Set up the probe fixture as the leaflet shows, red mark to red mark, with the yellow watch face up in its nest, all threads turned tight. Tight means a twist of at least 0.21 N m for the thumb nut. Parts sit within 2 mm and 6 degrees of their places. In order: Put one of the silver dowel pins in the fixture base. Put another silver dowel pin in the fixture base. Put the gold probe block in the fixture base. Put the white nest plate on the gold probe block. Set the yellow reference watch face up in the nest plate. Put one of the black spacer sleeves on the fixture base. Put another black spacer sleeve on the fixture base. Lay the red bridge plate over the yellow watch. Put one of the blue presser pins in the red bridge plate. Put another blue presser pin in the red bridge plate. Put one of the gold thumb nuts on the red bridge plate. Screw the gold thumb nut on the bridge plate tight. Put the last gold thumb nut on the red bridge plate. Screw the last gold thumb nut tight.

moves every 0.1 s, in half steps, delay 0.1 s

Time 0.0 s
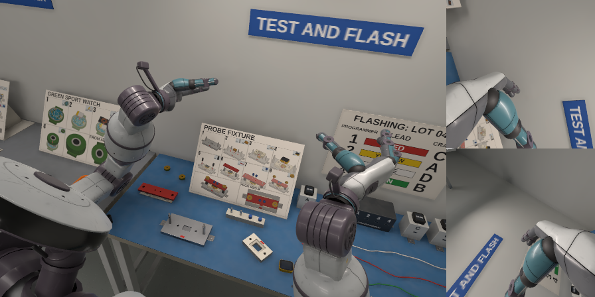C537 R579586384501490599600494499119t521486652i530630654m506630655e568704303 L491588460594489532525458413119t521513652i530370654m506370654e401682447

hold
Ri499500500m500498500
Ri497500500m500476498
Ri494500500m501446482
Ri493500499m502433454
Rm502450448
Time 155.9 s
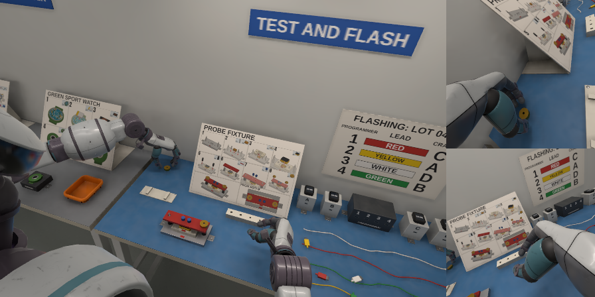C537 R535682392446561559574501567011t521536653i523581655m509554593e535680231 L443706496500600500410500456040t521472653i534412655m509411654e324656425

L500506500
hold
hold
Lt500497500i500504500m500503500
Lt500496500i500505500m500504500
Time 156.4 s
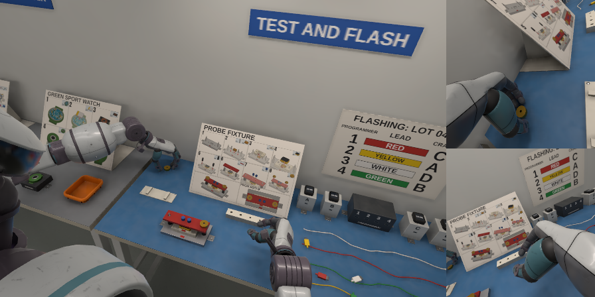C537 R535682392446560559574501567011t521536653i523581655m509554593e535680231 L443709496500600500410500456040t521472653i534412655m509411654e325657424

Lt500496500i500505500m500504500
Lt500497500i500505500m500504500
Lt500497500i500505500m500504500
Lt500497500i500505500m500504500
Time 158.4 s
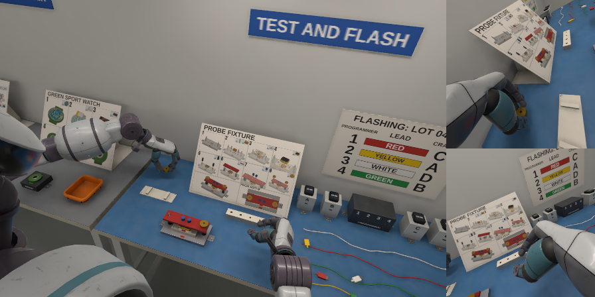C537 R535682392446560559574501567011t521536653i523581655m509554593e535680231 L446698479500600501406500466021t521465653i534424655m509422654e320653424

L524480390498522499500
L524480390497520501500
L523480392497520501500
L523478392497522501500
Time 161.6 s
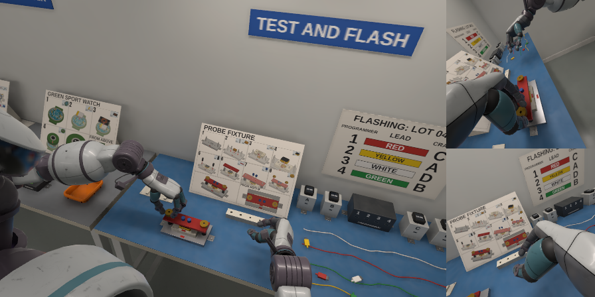C537 R535682392446560559574501567011t521536653i523581655m509554593e535680231 L459693417501600499400501507021t521465653i534425655m509423654e322660421

L500500500498540499500
L500500500498540499500
L500500500500538500500
L500500500499536502500
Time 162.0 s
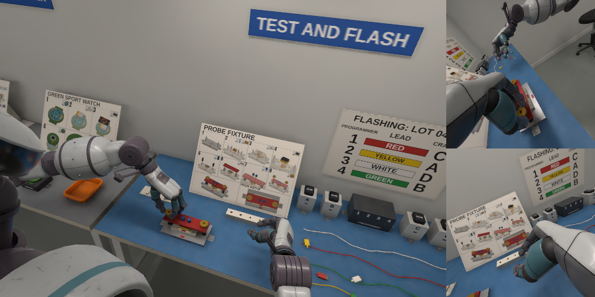C537 R535682392446561559574501567011t521536653i523581655m509554593e535680231 L459693417502600499407502536021t521465653i534425655m509423654e325658424

L500500500499530502500
L500500500500518500500
L500500500500508500500
hold
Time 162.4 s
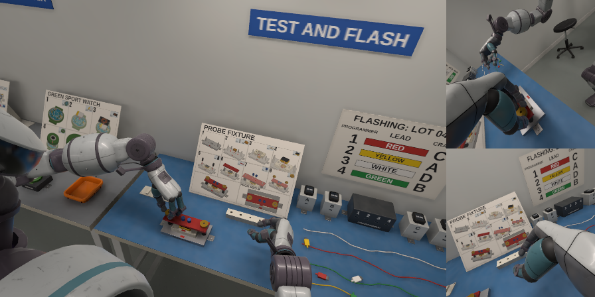C537 R535682392446561559574501567011t521536653i523581655m509554593e535680231 L459693417501600498416502554021t522465653i534425655m509423654e329657426

hold
Lt501493499i499505499m500502499
Lt500498500i500502500m500501500
Lt500501500i500499500m500499500
hold
Lt500501500i500499500m500499500
Li500499500m500499500
Lt500503500i500497500m500496500
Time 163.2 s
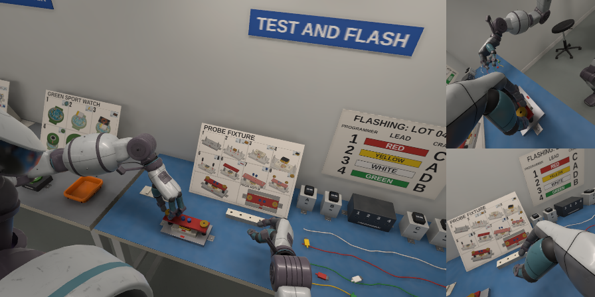C537 R535682392446560559574501567011t521536653i523581655m509554593e535680231 L459693417501600498417502555025t521467653i534423655m509422654e329657426

Lt500505500i500493500m500494500
Lt500504500i500492500m500494500
Lt500501500
Lt500498500
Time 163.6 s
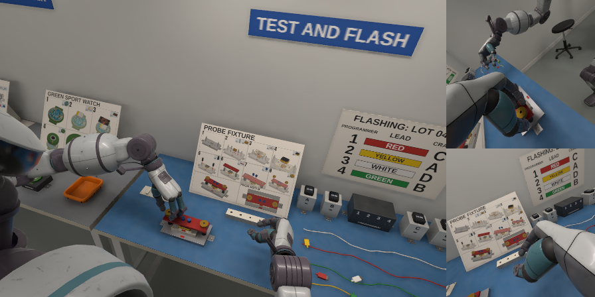C537 R535682392446560559574501567011t521536653i523581655m509554593e535680231 L459693417501600498417502555035t521471654i534416655m509416654e329657426

hold
L501500498
L510504492
L522508490
L532506508
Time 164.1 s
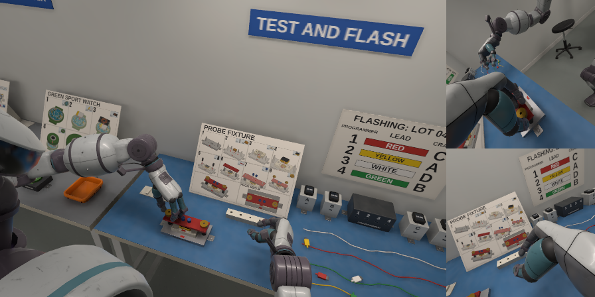C537 R535682392446561559574501567011t521536653i523581655m509554593e535680231 L460694416501600498417502555037t521471654i534414655m509415654e330658426

L532502530
L501504542t499493499
L459502536t500493498e458480496
L432500489t500498499e430478485
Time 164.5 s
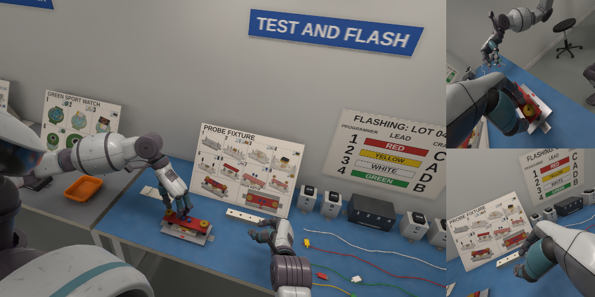C537 R535682392446560559574501567011t521536653i523581655m509554593e535680231 L463695422501600498417501555035t521469653i534414655m509415654e334658427

L438498439
L483502422t500502500i500510498
L534502445t500501501m501508499
L566502510i500501500m500505499
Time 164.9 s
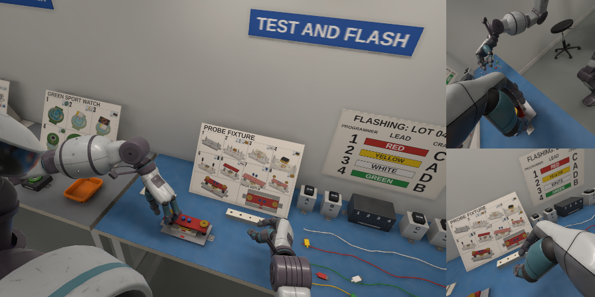C537 R534681392446560559574501567011t521536653i523581655m509554593e535680231 L455694412501600499417502555034t521469653i534415655m509413655e324656424

L560500565m500501500
L513500577
L467502558t491491498m499495502
L437504493t498496499
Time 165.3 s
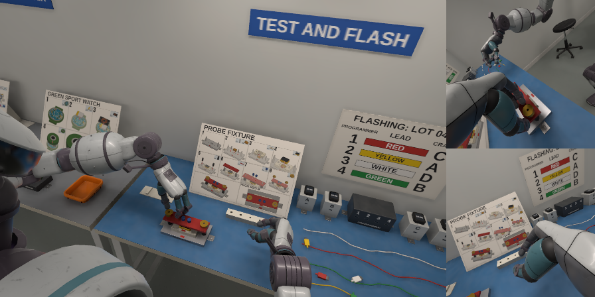C537 R535682392446561559574501567011t521536653i523581655m509554593e535680231 L462694422501600498417502555035t522471654i534415655m509415654e334658427

L439498437t500499500e433486478
L483502422i499510498e480500491
L531502446t501501500m501507498
L564502509i500501500m500505499
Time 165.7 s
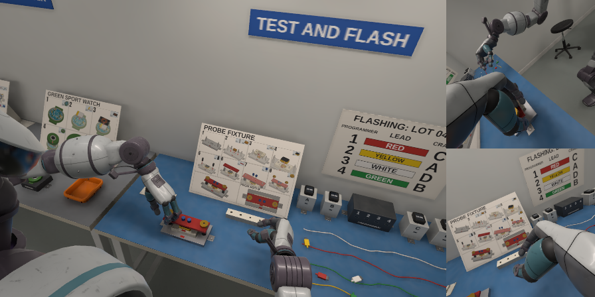C537 R534681392446560559574501567011t521536653i523581655m509554593e535680231 L456694412501600499417502555034t521469653i534415655m509413655e324656424

L560500565m500501500
L513500577i500499500
L468504556t491491499m499495502
L435504492t498496499
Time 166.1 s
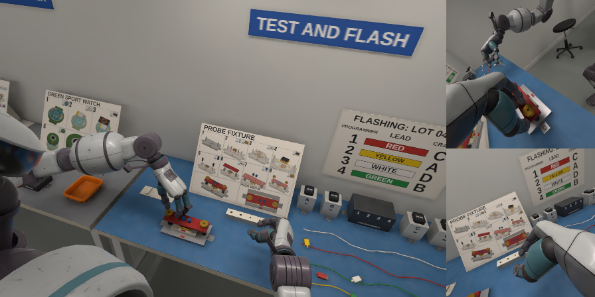C537 R535682392446561559574501567011t521536653i523581655m509554593e535680231 L462695422501600498417502555035t522471653i534415655m509415655e334658427

L439498437t500499500
L483500422i500509499
L532502444i500506499m501507498
L564500509i500501500m501505498
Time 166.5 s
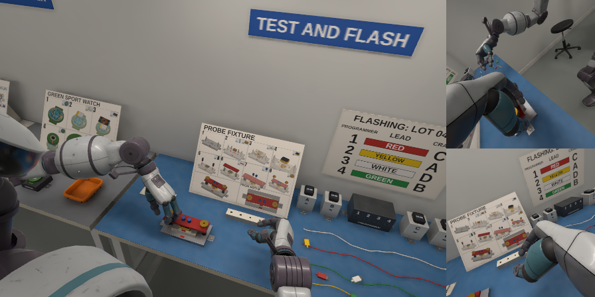C537 R534681392446560559574501567011t521536653i523581655m509554593e535680231 L456694412501600499417502555035t521469653i533415654m509413655e324657424

L560500565m500501499e563500525
L513500577e516484514
L466502555t491490498m499495502
L435502492t497496499
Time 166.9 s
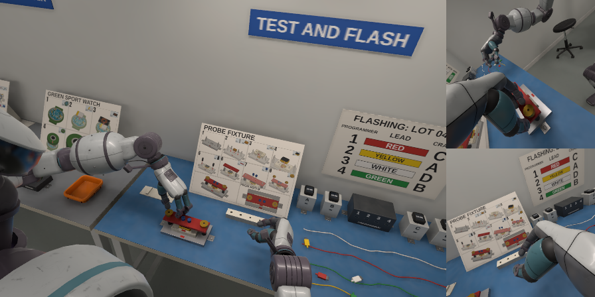C537 R535682392446561559574501567011t521536653i523581655m509554593e535680231 L462695422501600498417502555035t522471654i533415654m509415654e334658427

L439498437t500499500
L482502424
L531502446i500505499m501507498
L564500509i500501500m501505499
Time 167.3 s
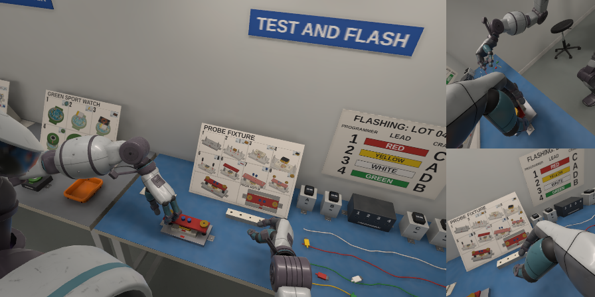C537 R535682392446560559574501567011t521536653i523581655m509554593e535680231 L454694413501600499416502555036t521469653i533414655m508411655e324657424

L561502563m500501500
L513500577i500499500
L466502555t491490498
L435500492t498496499e433480487
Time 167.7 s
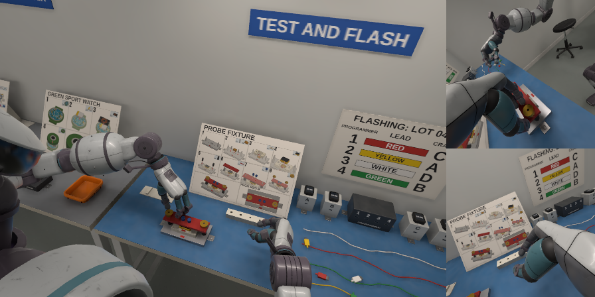C537 R535682392446561559574501567011t521536653i523581655m509554593e535680231 L463694420501600498417502555036t523472654i533415655m509416654e334659427

L439500437t500499500e434486481
L482502424t501501500i500509499e481504489
L531502446i500505499e534518502
L564500509i500501500m501505499e569516518
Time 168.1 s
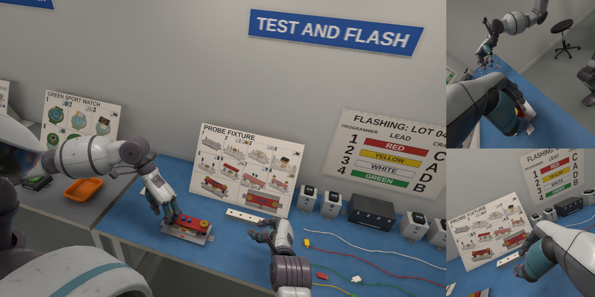C537 R534681392446560559574501567011t521536653i523581655m509554593e535680231 L455694412501600499417502555035t521469653i533415654m509413655e324657424

L561500563m501501500
L513500577
L468504556t492490499m499495502
L435504492t498496500m499499500
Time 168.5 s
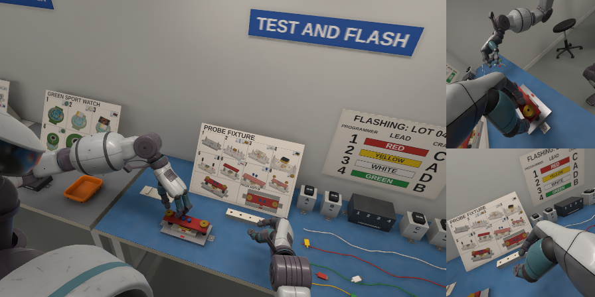C537 R535682392446561559574501567011t521536653i523581655m509554593e535680231 L462694422501600498417502555036t522471653i534415654m510415654e334658427

L439498437t500499500
L483500422i500509499
L531502446
L564502509i500501500m501505499
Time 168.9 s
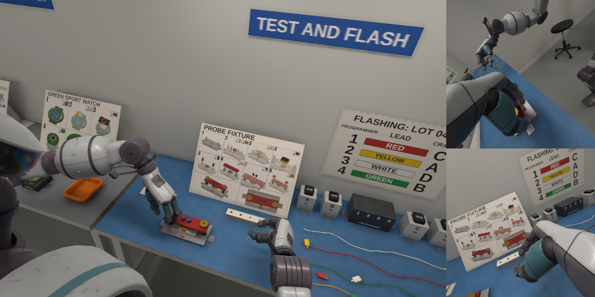C537 R534681392446560559574501567011t521536653i523581655m509554593e535680231 L456694412502600499417502555035t521469653i533415655m509413655e324657424

L560502565m500501500e563500525
L513498577
L467502558t491490499
L436504491t498496499
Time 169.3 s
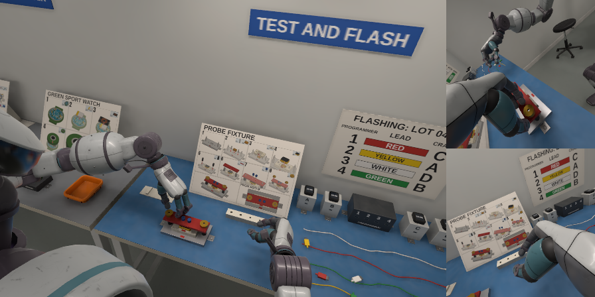C537 R535682392446561559574501567011t521536653i523581655m509554593e535680231 L463694421501600498417502555036t523472654i533415655m509416654e334658427

L439498437t500499500
L483500422i500509499
L531502446
L564502509i500501500m501505499
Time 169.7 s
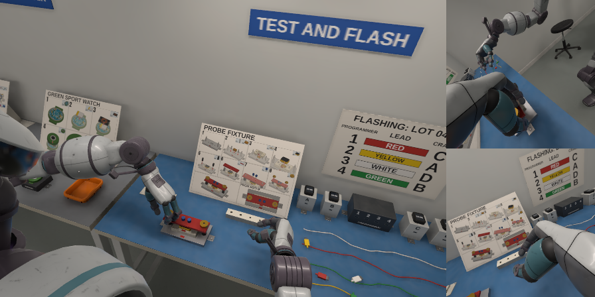C537 R534681392446560559574501567011t521536653i523581655m509554593e535680231 L456694412502600499417502555034t521469653i533415655m509413655e324657424

L560502565m501501500
L513498577i500499500e517486516
L470502561t491490498m499494502e472478503
L452502509t498496499
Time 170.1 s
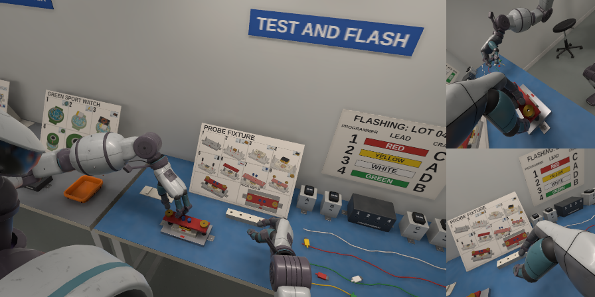C537 R535682392446561559574501567011t521536653i523581655m509554593e535680231 L463694420501600498417502555036t523472654i533415655m510416654e334658427

L466498469t500499500
L490500460t501501500i500507499
L510500474i500509498
L515502487i500507499m500501500
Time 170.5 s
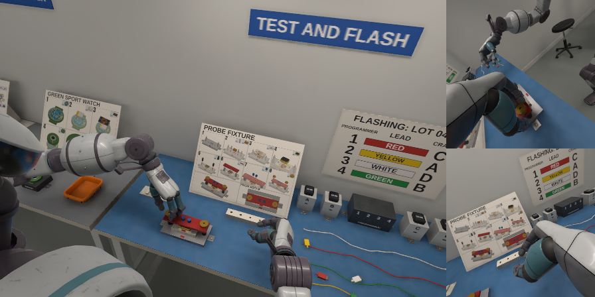C537 R535682392446560559574501567011t521536653i523581655m509554593e535680231 L457694419501600499417502555036t521469653i534411655m509414655e327657425

L509502495i500501500
hold
Li500498500
hold
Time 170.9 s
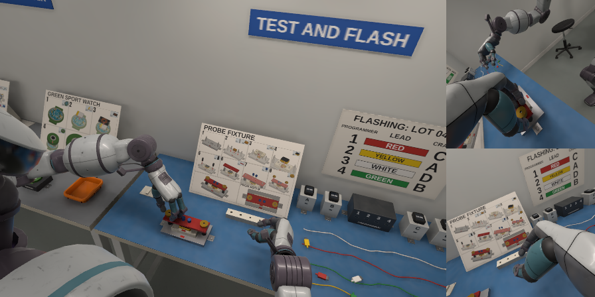C537 R535682392446560559574501567011t521536653i523581655m509554593e535680231 L459694417501600498417502555034t521469653i533416655m509415655e329658426

hold
L512500492
L523500488
L532500506
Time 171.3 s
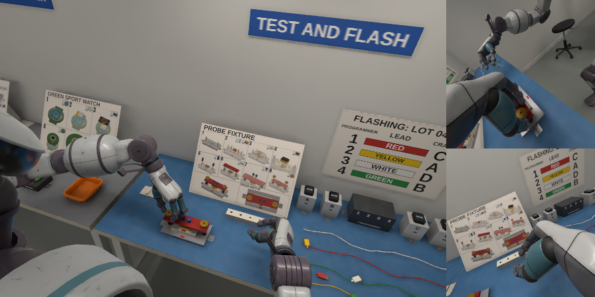C537 R535682392446561559574501567011t521536653i523581655m509554593e535680231 L460694416501600498417502555036t521471653i534415654m509415655e330658426

L532500530t500496500
L500502544t499492499
L458500538t499492499
L432500489t500498500
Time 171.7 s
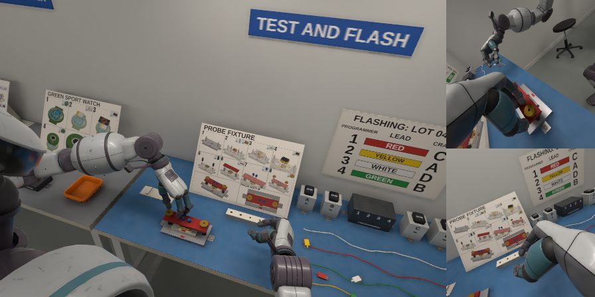C537 R535682392446560559574501567011t521536653i523581655m509554593e535680231 L463695422501600498417502555034t521469653i534415654m509415655e334659427

L439500437t500501500
L484502424i500509499e480502491
L533502447m501508498
L565500508
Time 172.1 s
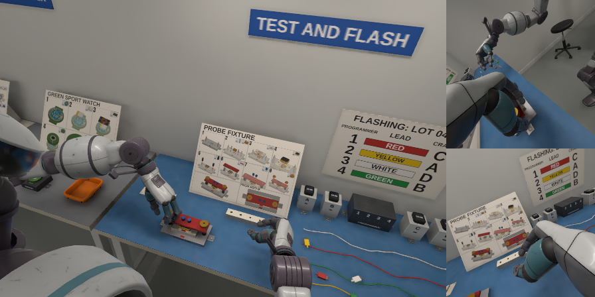C537 R534681392446560559574501567011t521536653i523581655m509554593e535680231 L455694412501600499417502555035t521469653i534415654m509413655e324657424

L561500563
L513500578t496499500m500499500
L471504564501498498500t487492499
L454504510500486500500i500499500
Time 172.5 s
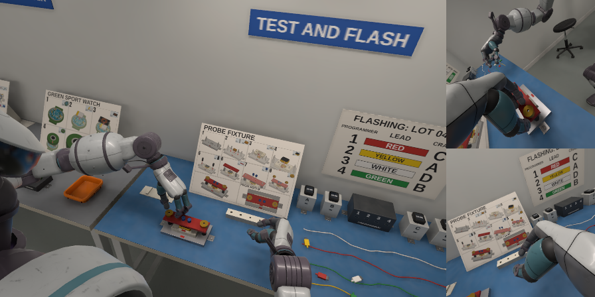C537 R535682392446561559574501567011t521536653i523581655m509554593e535680231 L462694422501600498417502555036t523471653i533415654m509415654e333658427

L465500466500474500500t499499500
L487500457502466501500t501500500i500506499
L509500471502466501500t501500500i500509499
L516498490500466500500i500505499m500502500
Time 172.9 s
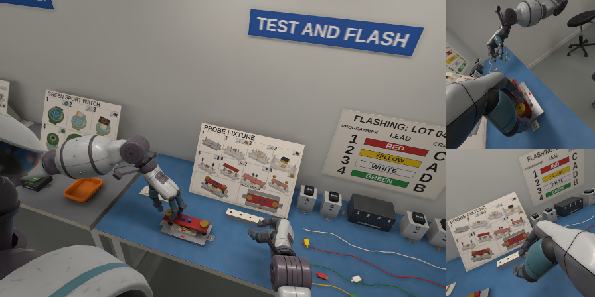C537 R535682392446560559574501567011t521536653i523581655m509554593e535680231 L457695418501600499409502541036t521469653i534412655m509413655e324658423

L511502496500468500500i500501500m500501500
L503500499501478498500i500499500
hold
hold
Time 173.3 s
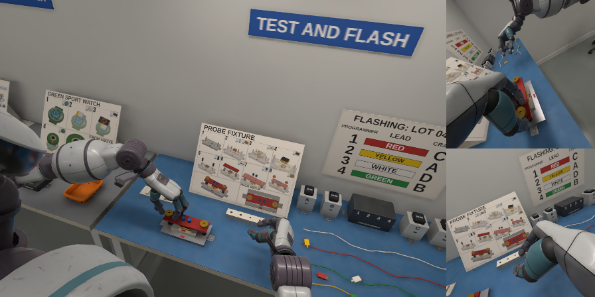C537 R535682392446560559574501567011t521536653i523581655m509554593e535680231 L459694417501600499402502520033t521469653i533416654m509415655e323659422

Li500499500
hold
hold
Lt500497500i500503500m500504500
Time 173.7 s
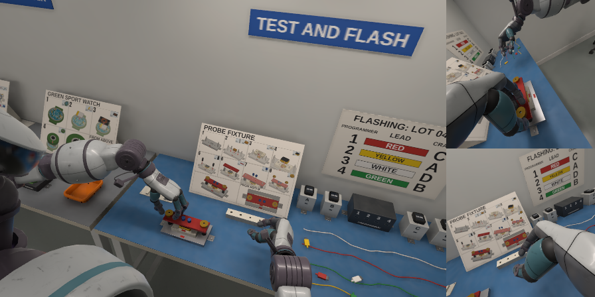C537 R535682392446560559574501567011t521536653i523581655m509554593e535680231 L459694417502600499402502520034t521469653i533415654m509415655e322659421

Lt500496500i500504500m500505500
Lt500496500m500505500
Lt500496500i500504500m500505500
Lt500501500i500504500m500505500
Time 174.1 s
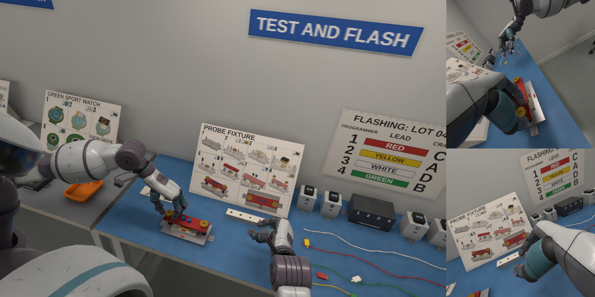C537 R535682392446560559574501567011t521536653i523581655m509554593e535680231 L459694417502600499402502520026t522466653i533419654m509420655e322659421

Li500504500m500505500
Li500504500m500500499
Li500504500m500499499
Li500504500
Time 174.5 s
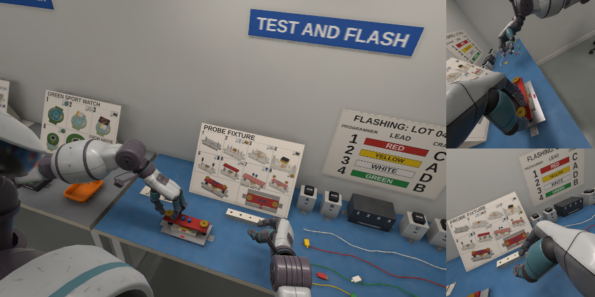C537 R535682392446560559574501567011t521536653i523581655m509554593e535680231 L459694417502600499402502520024t521467653i533423654m509422655e322659421

Li500504500
Lt500494499i500502499m500503499
Lt501487497i499505498m500506498
Lt501485497i499506498m500507498
Lt501484495i499507497m499508497
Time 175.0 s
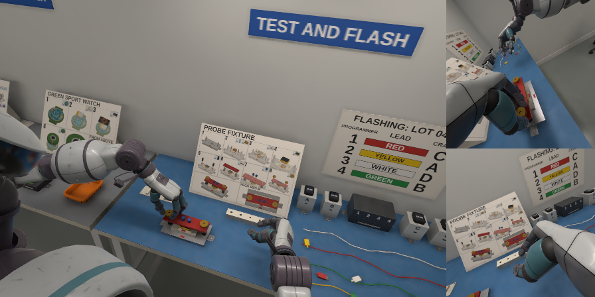C537 R535682392446560559574501567011t521536653i523581655m509554593e535680231 L459694417502600499402502520020t522464653i534426654m509422654e322659421

L500500500500508500500t501481495i498509497m499509497
L500500500499524502500t502480494i498510497m499510496
L501500503499534502500m500511496e518486517
L501500503500538500500t501477493i498512496m500512496
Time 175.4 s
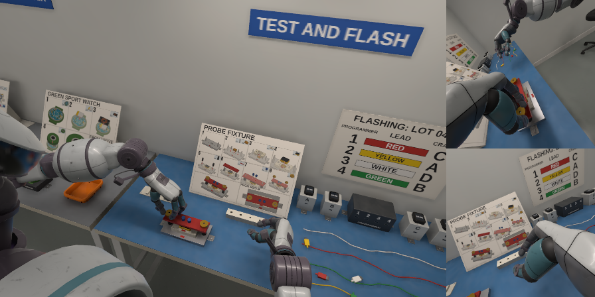C537 R535682392446561559574501567011t521536653i523581655m509554593e535680231 L459694417501600499405501531019t523463653i533426654m509423654e323659422

L500500500500540500500t499478493m500510496
L500500500500540500500t498475492i498514495m499510496
L500500500500540500500t497473490i498515494m499511495
L499500502499540502500t497471490i498516494m499512495
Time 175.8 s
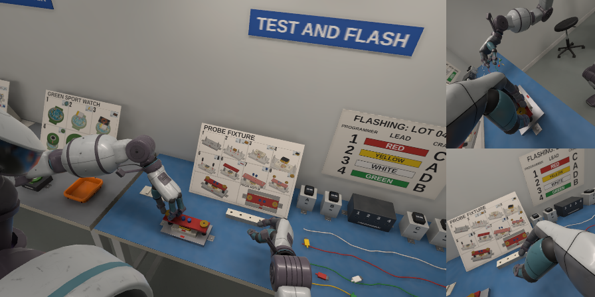C537 R535682392446561559574501567011t521536653i523581655m509554593e535680231 L459694417501600499417502556018t526463653i533425655m509424654e328657425

L501500503499540502500
L504498502500540500500
L504498502500540500500
L504500502499540502500t493473490i497513495m500512494
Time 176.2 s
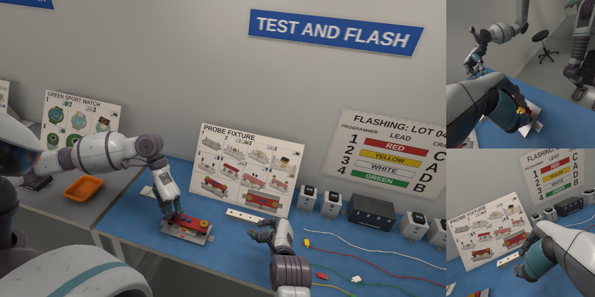C537 R535682392446561559574501567011t521536653i523581655m509554593e535680231 L459694417501600498436502577015t528461653i534427654m508424654e335657428

L504500502499540502500
L504498502500540500500t491473489
L504498502500532500500
L504498500500518500500t489474490m501512495
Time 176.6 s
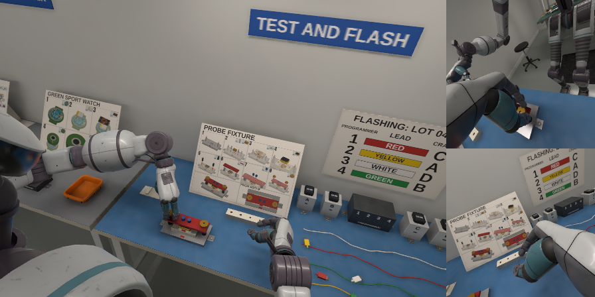C537 R535682392446561559574501567011t521536653i523581655m509554593e535680231 L459695417501600498459502591015t529461653i534427654m507425653e342657430

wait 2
Lt487474489
Lt494487496i499507498m500506497
Lt500499500i500500501m500501500
Lt500501500i500499500m500499500
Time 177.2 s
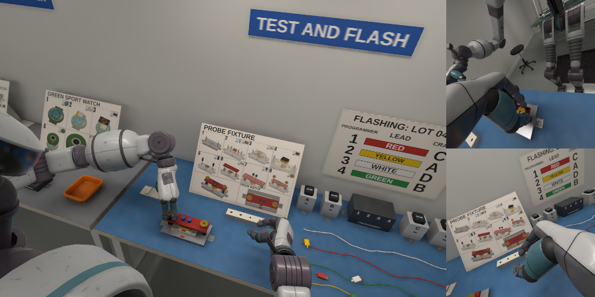C537 R535682392446561559574501567011t521536653i523581655m509554593e535680231 L459695417500600498463502593015t529461653i534427654m508424654e345657431

hold
Li500499499m500499500
Lt498500500i500499500m500498500
Lt497504500i500495500m500494500
Lt493508500i500489500m500491500
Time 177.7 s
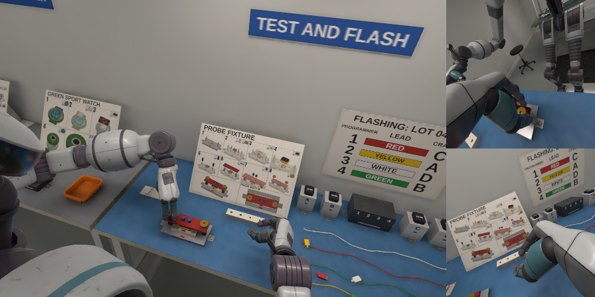C537 R535682392446560559574501567011t521536653i523581655m509554593e535680231 L459694417500600498464502593020t531464653i534425654m508423654e345657431

L502500501t491508500i499488500m501493500
Lt493505500i499493500
Lt497500500i499499500
hold
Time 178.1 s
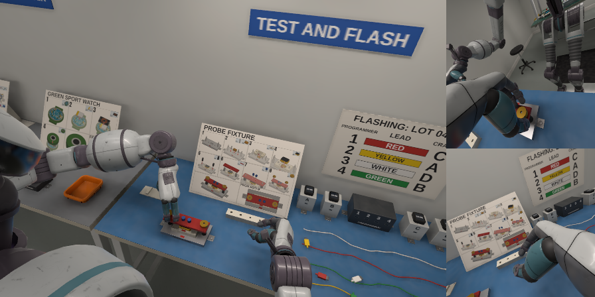C537 R535682392446560559574501567011t521536653i523581655m509554593e535680231 L459694417500600498464502593037t523471653i534414654m508414654e345657431

Lt500498500
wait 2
L495478496t500501500i500498500m500499500
L487458490e489478510
L466446473
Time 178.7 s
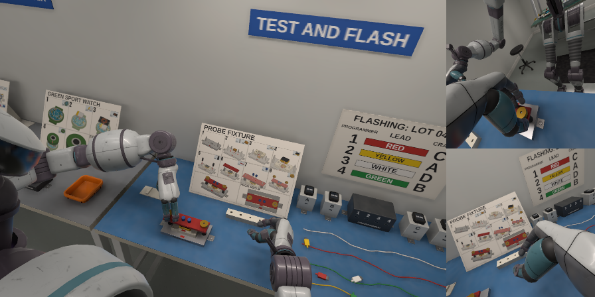C537 R535682392446560559574501567011t521536653i523581655m509554593e535680231 L459693417500600498464502593036t522470653i533414654m509414654e345656431

L447450456
L436450449
L432454447499500502500
L433456445
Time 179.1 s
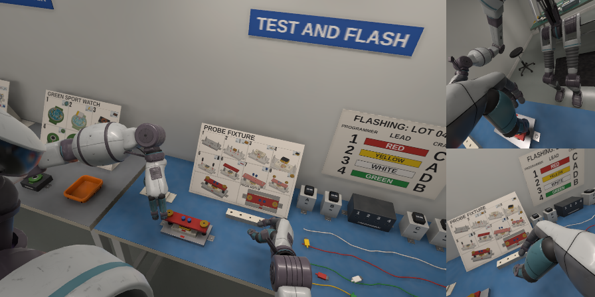C537 R535682392446560559574501567011t521536653i523581655m509554593e535680231 L451683411501600498464502593038t521471653i533413654m509413654e336651432

L436458447
L447464456
L461474469
L481486485
